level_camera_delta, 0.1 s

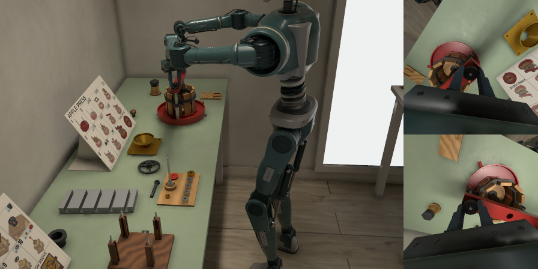R -130 749 1977, -1 100 -1, 44 0 -90, 30. L -153 747 1762, 0 100 0, -90 0 -44, 31. Base. Camera 973, -2 51 86, 100 4 0

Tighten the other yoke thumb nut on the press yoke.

R502500503500509498470 L499500500500507500469
